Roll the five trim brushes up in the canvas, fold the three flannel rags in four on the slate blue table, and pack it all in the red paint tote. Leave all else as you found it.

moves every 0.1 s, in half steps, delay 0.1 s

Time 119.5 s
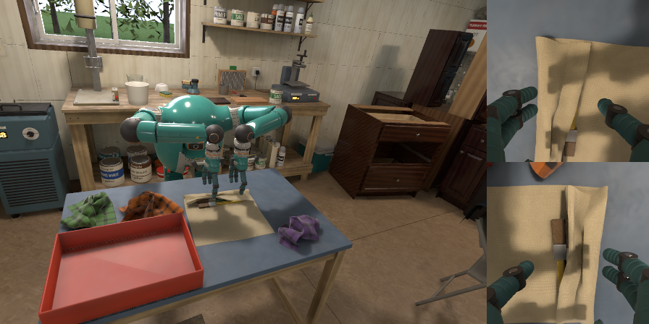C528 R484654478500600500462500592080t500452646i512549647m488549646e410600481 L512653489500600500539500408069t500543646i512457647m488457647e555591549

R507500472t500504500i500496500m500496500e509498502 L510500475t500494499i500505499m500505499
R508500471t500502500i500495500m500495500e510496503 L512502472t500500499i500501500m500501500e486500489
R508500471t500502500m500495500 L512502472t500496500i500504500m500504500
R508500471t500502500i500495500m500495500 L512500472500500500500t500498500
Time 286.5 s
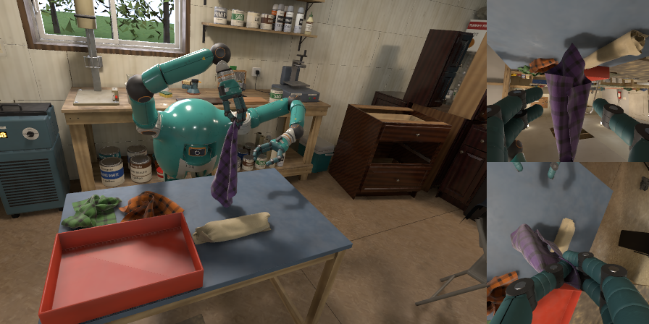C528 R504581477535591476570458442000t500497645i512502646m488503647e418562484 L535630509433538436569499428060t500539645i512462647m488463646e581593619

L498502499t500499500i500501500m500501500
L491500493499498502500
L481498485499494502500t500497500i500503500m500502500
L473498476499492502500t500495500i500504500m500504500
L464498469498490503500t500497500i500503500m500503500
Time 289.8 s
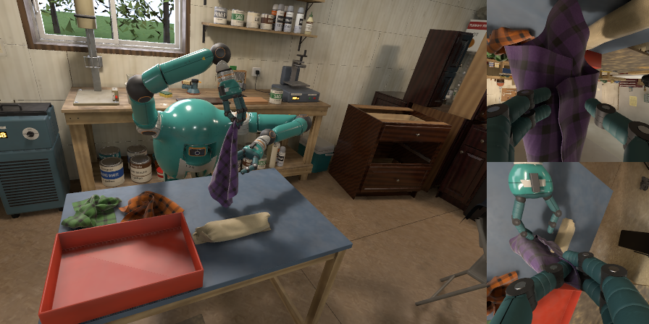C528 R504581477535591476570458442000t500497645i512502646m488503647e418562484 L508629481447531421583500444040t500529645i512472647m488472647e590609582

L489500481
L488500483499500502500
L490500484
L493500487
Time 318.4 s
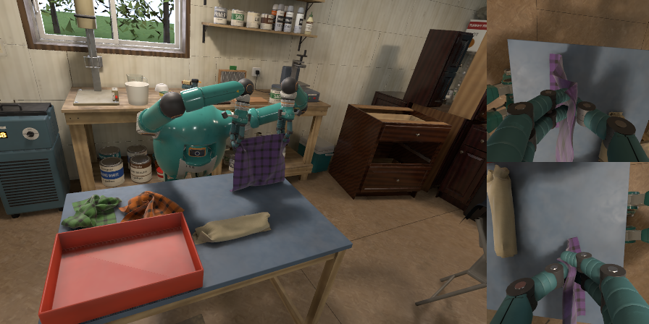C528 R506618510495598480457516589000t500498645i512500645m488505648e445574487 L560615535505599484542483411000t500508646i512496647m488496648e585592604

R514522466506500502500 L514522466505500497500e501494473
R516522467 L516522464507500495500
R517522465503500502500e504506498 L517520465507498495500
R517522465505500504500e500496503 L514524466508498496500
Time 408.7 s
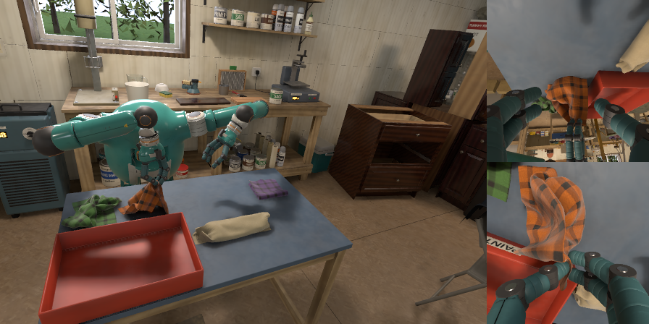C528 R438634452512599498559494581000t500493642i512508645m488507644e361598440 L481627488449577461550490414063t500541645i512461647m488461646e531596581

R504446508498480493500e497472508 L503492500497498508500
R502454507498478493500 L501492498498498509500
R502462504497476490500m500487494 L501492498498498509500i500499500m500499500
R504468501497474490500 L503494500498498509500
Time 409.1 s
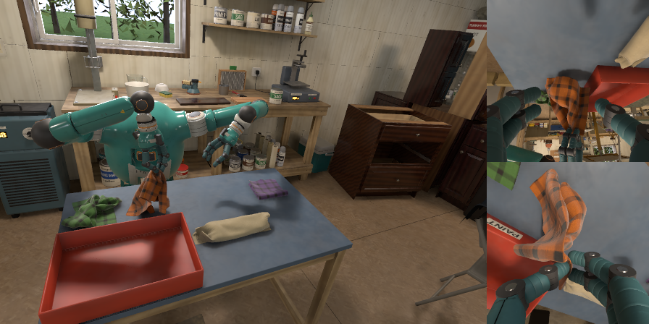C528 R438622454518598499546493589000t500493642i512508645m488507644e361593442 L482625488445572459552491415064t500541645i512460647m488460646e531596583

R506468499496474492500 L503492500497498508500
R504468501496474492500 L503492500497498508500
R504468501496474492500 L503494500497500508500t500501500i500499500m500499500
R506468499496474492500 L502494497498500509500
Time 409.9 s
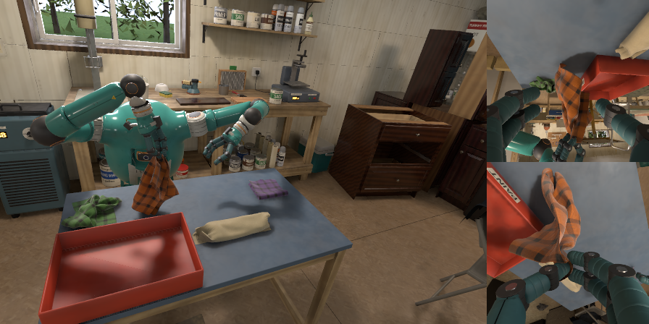C528 R441607454532595504505494600000t500494642i512507645m488506644e361591442 L483622487437563454555494417066t500542645i512459646m488459646e530596587

R508468499496474492500 L501492498498498509500
R508468499497474490500 L501492498497500508500
R507468501497474490500 L504494498497498508500t500501500i500499500
R506468499496474492500 L503494500498498509500
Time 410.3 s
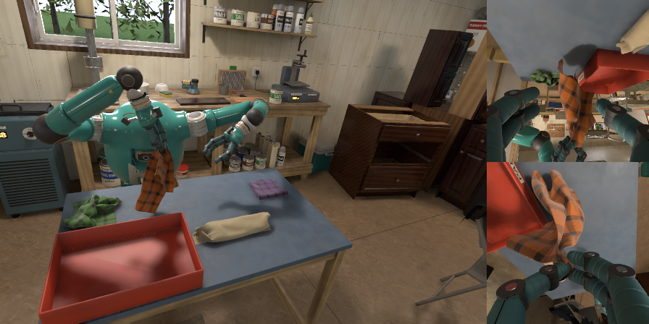C528 R443600454537593508486497599000t500494642i512507645m488506644e362590443 L483620487434558452556496417067t500543645i512459646m488458646e529596588

R506468499496474492500i500486493e508486506 L501492498498498509500
R507468501496474492500e507482508 L501492498497498508500
R507468498496476492500e504482508 L503492500495498509500i500499500m500499500
R508468499497476490500e507484508 L503494500497500510500
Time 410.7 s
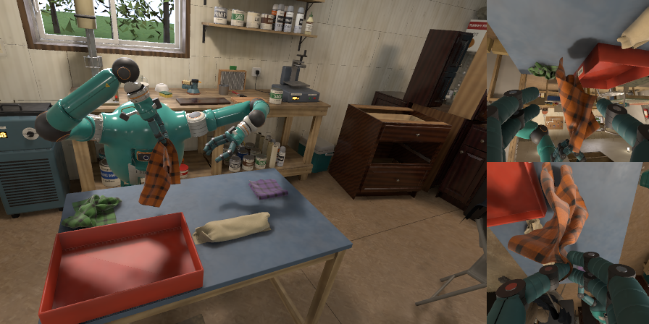C528 R444594454540591512469501595000t500494642i512507645m488506644e363588444 L483618487431553450557498418068t500543645i512458646m488458646e529596589

R507468501497476490500 L501494498498500509500
R506474499498480493500 L501496498498498506500
R503482500498486496500 L501496498498498503500
R503492500500492497500 L500498500
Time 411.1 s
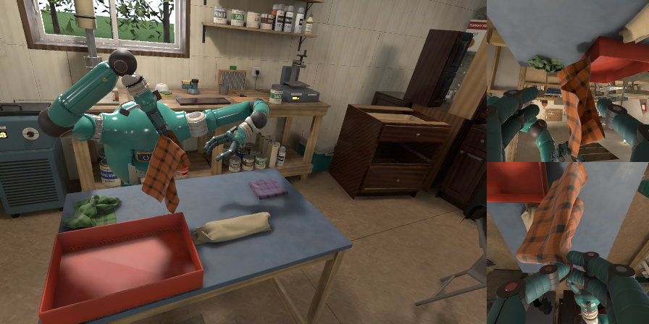C528 R446587454543589518452505588000t500494642i512507645m488506644e366585446 L484617486429547448559499419069t500543645i512457646m488458646e529596590

hold
hold
hold
hold
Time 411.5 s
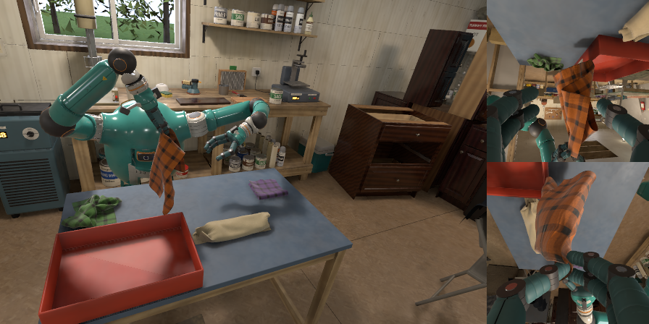C528 R446586454543588519450505586000t500494642i512507645m488506644e366585446 L484617486429547448559499419069t500543645i512457646m488458646e529596590

hold
hold
hold
hold
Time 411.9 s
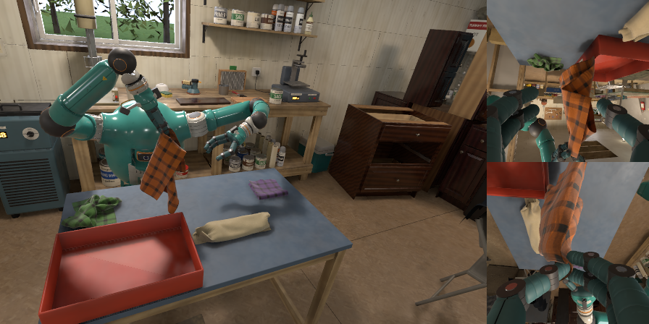C528 R446586454543588519450505587000t500494642i512507645m488506644e366585446 L484617486429547448559499419069t500543645i512457646m488458646e529596590

hold
hold
hold
hold
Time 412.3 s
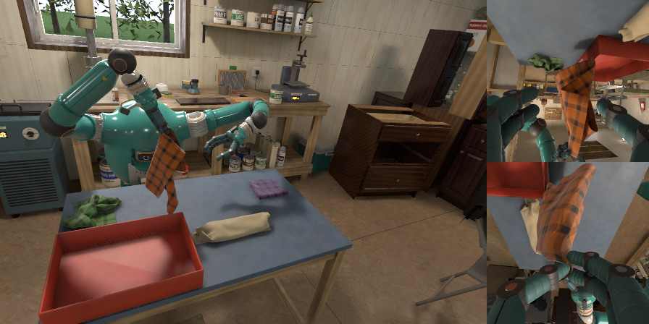C528 R446586454543588519450505587000t500494642i512507645m488506644e366585446 L484617486429547448559499419069t500543645i512457646m488458646e529596590

hold
hold
hold
hold
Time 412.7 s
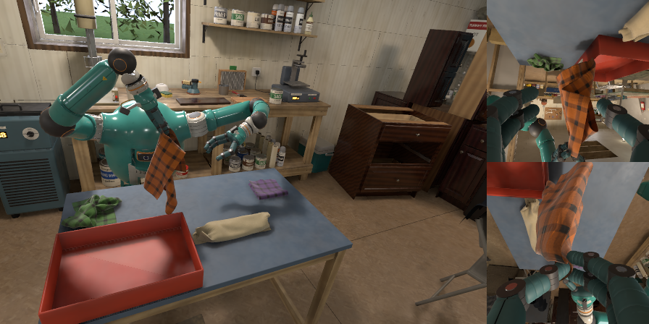C528 R446586454543588519450505587000t500494642i512507645m488506644e366585446 L484617486429547448559499419069t500543645i512457646m488458646e529596590

hold
hold
hold
hold
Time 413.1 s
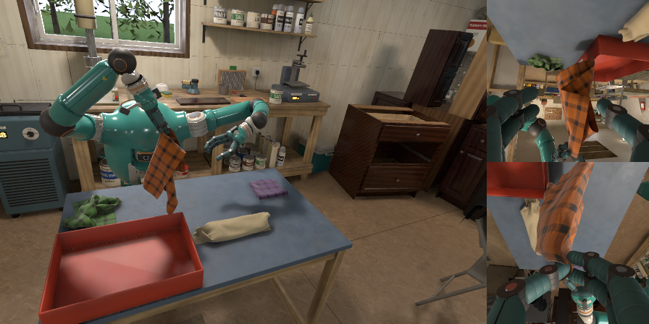C528 R446586454543588519450505587000t500494642i512507645m488506644e366585446 L484617486429547448559499419069t500543645i512457646m488458646e529596590

hold
hold
hold
R499498502500496500500 L497496495500504503500i500501500
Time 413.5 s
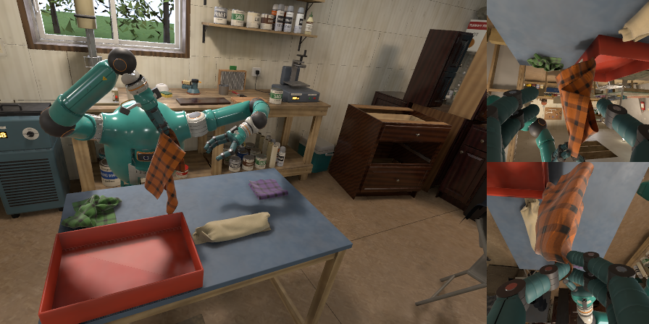C528 R446586454543588519450505587000t500494642i512507645m488506644e366585446 L484617486429547448559499419069t500543645i512457646m488458646e529596590

R496498505500492500500e496492502 L493492489499508504500t500499500m500501500
R497500508500488500500e496492502 L488486483498512506500t500494500i500504500m500505500
R495500509500484500500 L485482478498514506500t500497500m500503500
R495500509500482500500 L484482475497516508500t500495500i500504500m500504500
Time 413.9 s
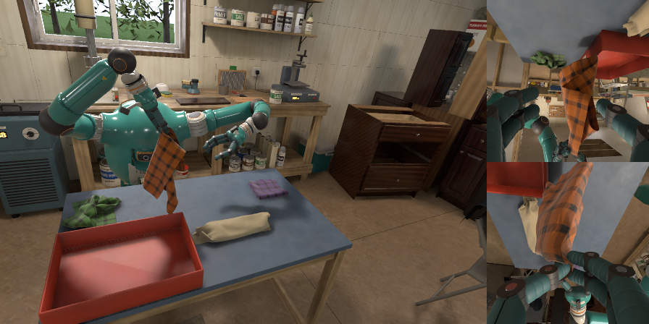C528 R445586455542588521446506584000t500494642i512507645m488506644e365584446 L482615484425545452554500416066t500542645i512459646m488459646e530596586

R495500509500482500500e499498502 L484482475497516508500t500488498i500510499m500509499
R495500509500482500500e498492503 L483482476497516508500t500499500i500501500m500501500
R495500509500482500500e498494503 L483482476497516508500t500492499i500507500m500507500
R495500509500484500500e503496502 L484482475497516508500t500501501i500501501m500501501e504498450
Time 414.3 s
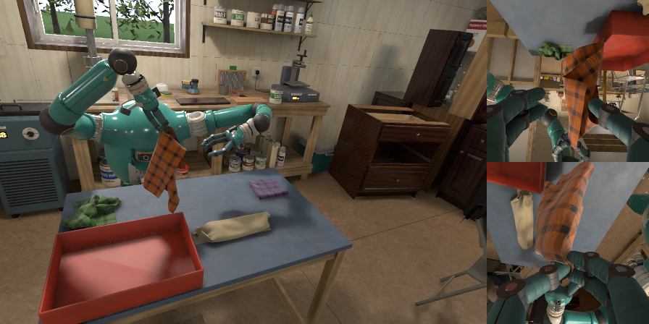C528 R444586457538588527434506575000t500494642i512507645m488506644e366583447 L478610479416539462542501409052t500534645i512465646m488465646e533598573

R497500510500484500500e506498502 L484482475497516508500t500495500i500504500m500504500
R497500510500482500500e506498502 L483482476498516506500t500500501m500502500
R494500511500482500500e503494502 L483482476499516507500t500494499i500505499m500505499
R494498511500482500500e502492504 L484480475498516509500t500499500i500503500m500503500
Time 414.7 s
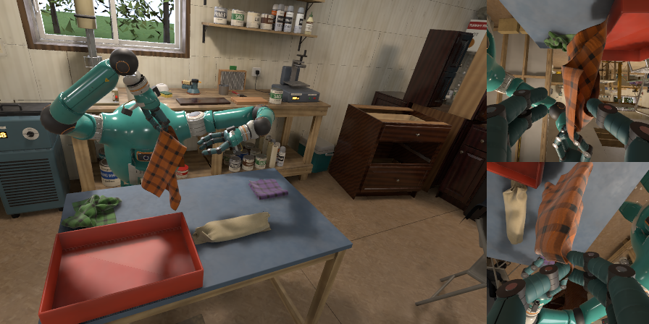C528 R443586459535588531426506567000t500494642i512507645m488506644e367583447 L475607474411535470532501405046t500531645i512468646m488468646e533598564

R495500509500484500500e502494504 L484482475497516508500t500494499i500504500m500504500
R495500509500484500500e506496502 L483482476497516508500t500499501m500502501
R495500509500484500500e509498502 L483484476497514508500t500496500i500503500m500503500
R497500508500486500500 L486486479498512506500t500489497i500509498m500509498
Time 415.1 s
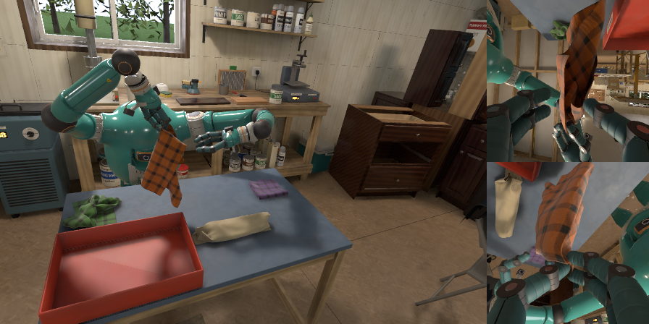C528 R442586462531588536418506557000t500494642i512507645m488506644e367582448 L472602469406529481520500402037t500527645i512473646m488472646e532598553

R498500506500490500500 L491490485499508504500t500497500i500502500m500503500
R499500504500494500500 L495494493t500503501i500499501m500499501
Lm500497501
hold
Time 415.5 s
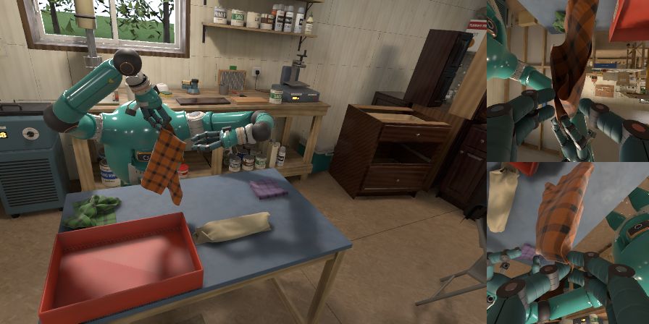C528 R442586463528588538414506550000t500494642i512507645m488506644e368582448 L470600466404526487514500401031t500524645i512476646m488476647e531599546

hold
L500500500500502500500
hold
hold
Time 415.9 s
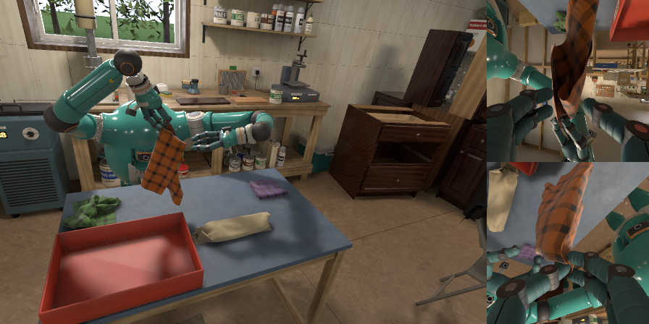C528 R442586463528588538414506550000t500494642i512507645m488506644e368582448 L470600466404526487513500401034t500526645i512475647m488475647e531599546

hold
hold
hold
hold
L493502499
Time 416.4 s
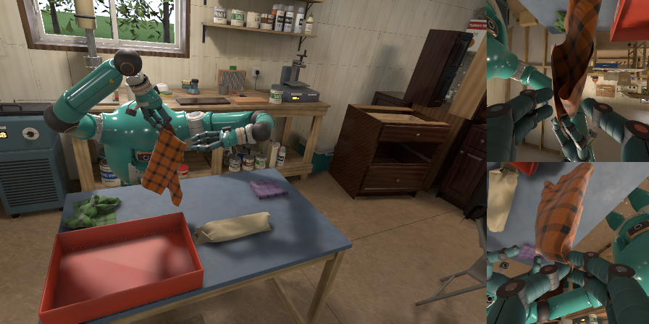C528 R442586463528588538414506550000t500494642i512507645m488506644e368582448 L470600466404526487513500401034t500526645i512475647m488475647e531599546

L486504499t500499500i500501500
L477506497m500501500
L472506496t500499500m500501500
L470508496t500496499i500503499m500503499
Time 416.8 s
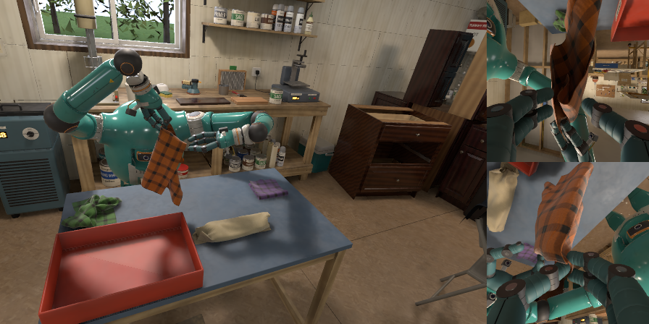C528 R442586463528588538414506550000t500494642i512507645m488506644e368582448 L466601466404526487513500401033t500525645i512475647m488475647e531599545

L470508496t500499500i500502500m500502500
L475508496t500497499i500503499m500502499
L484504498t500501500i500500501m500500501
L493502499i500499500
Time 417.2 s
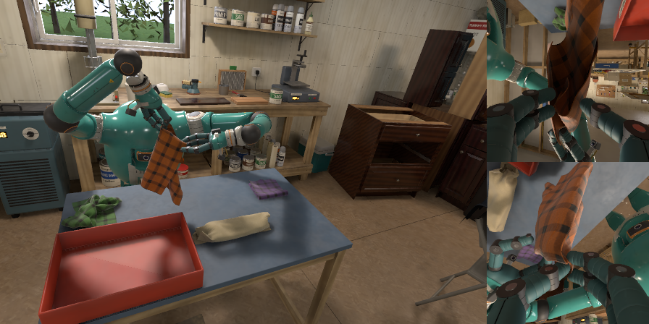C528 R442586463528588538414506550000t500494642i512507645m488506644e368582448 L460603465404526487513500401028t500523645i512478646m488477646e531600544

L497500500t500501501
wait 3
Lt500498500i500503500m500503500
Lt500495499m500505499
Lt500498500m500502500
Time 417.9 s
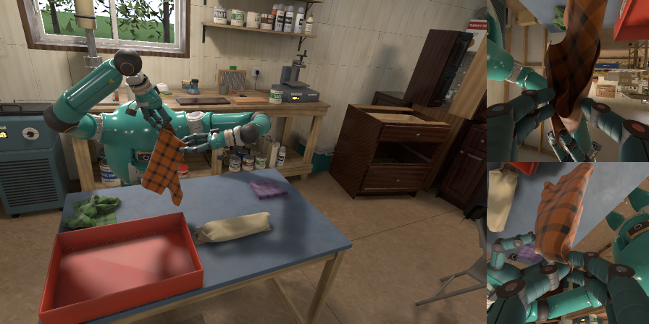C528 R442586463528588538414506550000t500494642i512507645m488506644e368582448 L460603465404526487513500401029t500524646i512477646m488477647e531600543

Lt500494498i500503499m500505498
Lt500498500i500503500m500502500
Lt500494498i500504499m500505499
Lt500488496i500510497m500510497
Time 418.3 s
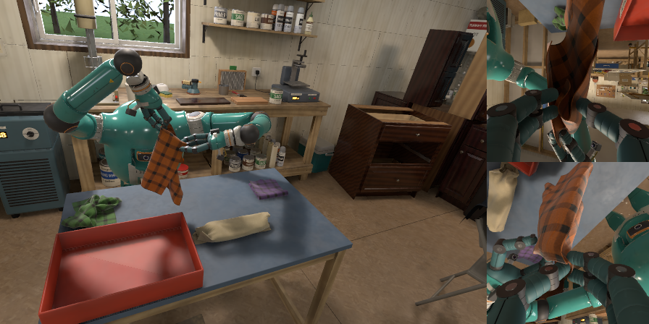C528 R442586463528588538414506550000t500494642i512507645m488506644e368582448 L460603465404526487513500401018t500518644i512482646m488483646e531600543

Lt500484494i500512496m500513496
Lt500486494i500511496m500512496
Lt500492497i500508498
Lm500507498
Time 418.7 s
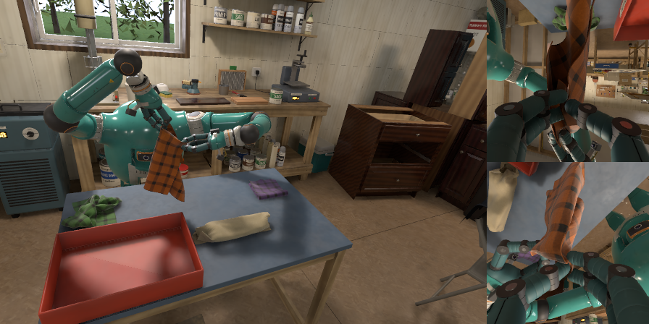C528 R442586463528588538414506550000t500494642i512507645m488506644e368582448 L460603465404526487513500401000t500505640i512492643m488492643e531600543

hold
Lt500492497i500507498m500509497
Lt500488495i500509497m500511496
Lt500487494i500510496m500512495
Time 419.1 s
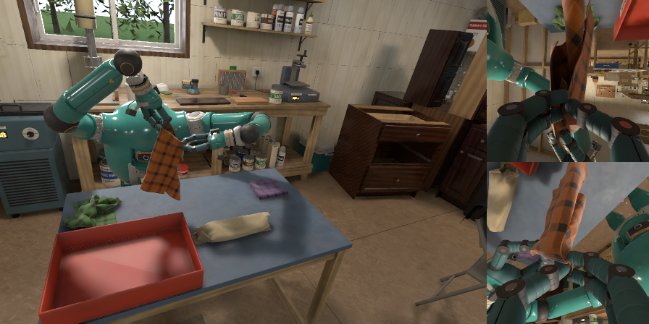C528 R442586463528588538414506550000t500494642i512507645m488506644e368582448 L460603465404526487513500401000t500505641i512493643m488492644e531600543

Li500510495m500513494
Lt500487493i500511496m500514494
hold
hold
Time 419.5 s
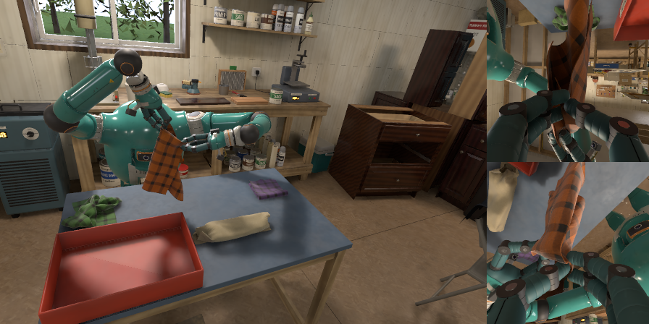C528 R442586463528588538414506550000t500494642i512507645m488506644e368582448 L460603465404526487513500401000t500504641i512494644m488492645e531600543

Lt500486493m500514494
hold
Li500511495m500515493
Lt500485492
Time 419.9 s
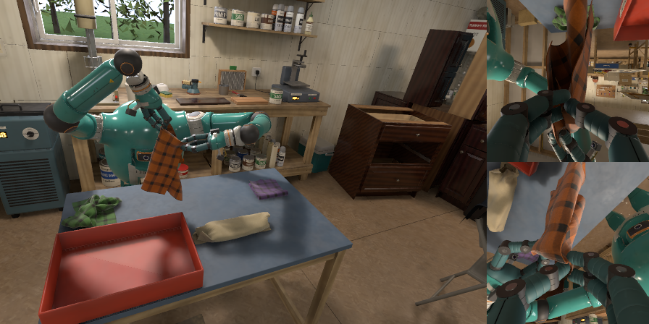C528 R442586463528588538414506550000t500494642i512507645m488506644e368582448 L460603465404526487513500401000t500504642i512495644m488492645e531600543

hold
hold
Lm500516493
hold
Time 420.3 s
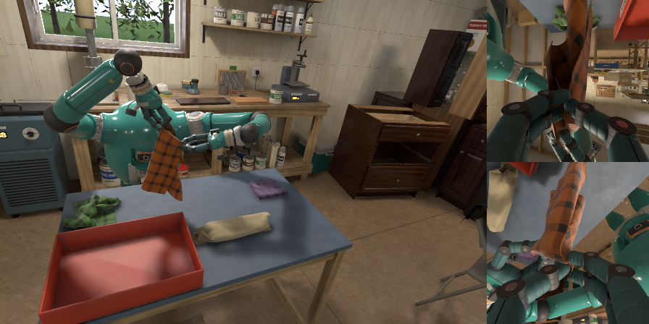C528 R442586463528588538414506550000t500494642i512507645m488506644e368582448 L460603465404526487513500401000t500504642i512495644m488492645e531600543

hold
Li500512494
hold
hold
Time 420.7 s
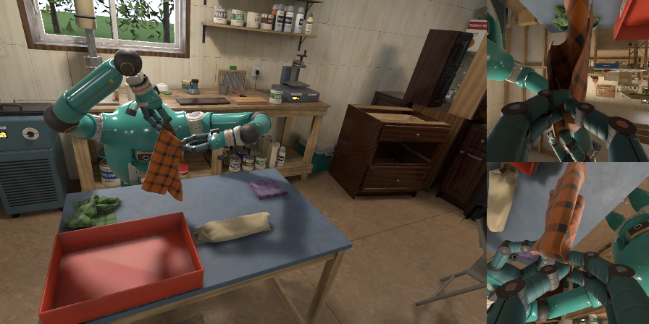C528 R442586463528588538414506550000t500494642i512507645m488506644e368582448 L460603465404526487513500401000t500504642i512495644m488493646e531600543

hold
hold
hold
hold
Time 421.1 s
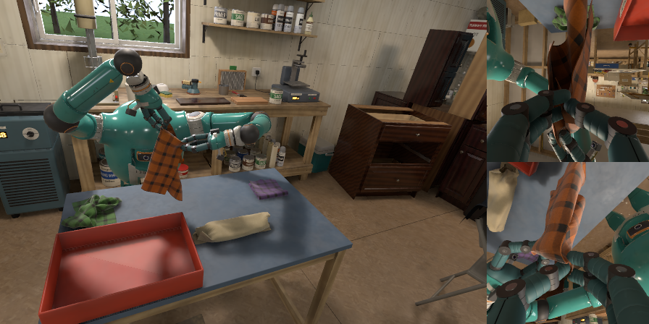C528 R442586463528588538414506550000t500494642i512507645m488506644e368582448 L460603465404526487513500401000t500504642i512495644m488493646e531600543

hold
hold
hold
hold
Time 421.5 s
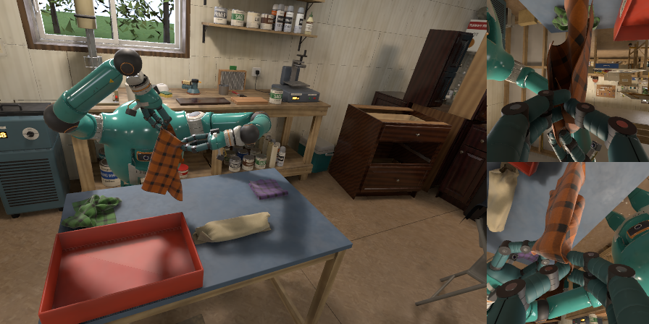C528 R442586463528588538414506550000t500494642i512507645m488506644e368582448 L460603465404526487513500401000t500504642i512495644m488493646e531600543

hold
Rt500514493i500488494m500489495
Rt500510496i500490496m500492497
Rt500508497i500492497m500494498
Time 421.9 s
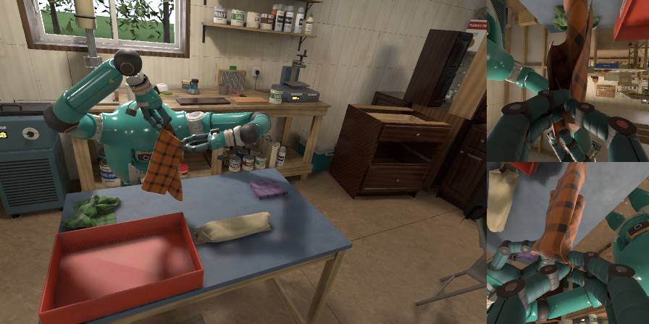C528 R442586463528588538414506550000t500494642i512507645m488506644e368582448 L460603465404526487513500401000t500504642i512495644m488493646e531600543

Rt500506497i500493497m500494498
Rt500505498i500494498
Rm500495499
Rt500504499i500495498m500496499
